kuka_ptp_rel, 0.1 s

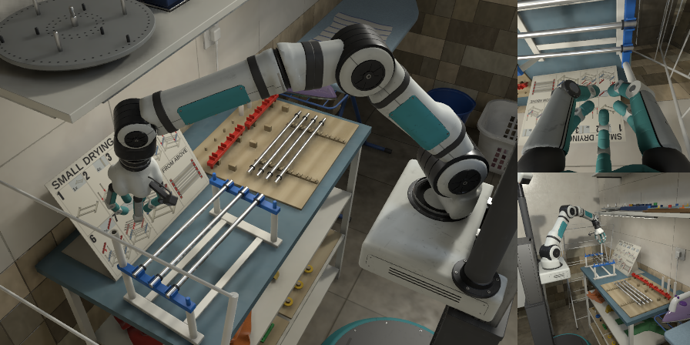R joints -39 36 73 -12 63 16, 614 389 1142, 24 -4 -97, 86 47 19, 32, tips 0 -24 147, 23 -8 147, 14 20 146, -14 20 146, -23 -7 147. Torso joints 746. Base. Camera -2 918 1921, 38 -64 -67, -86 -51 0

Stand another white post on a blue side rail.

PTP_REL {A1 1.13, A2 -3.49, A3 4.70, A4 -1.16, A5 -1.80, A6 0.85}
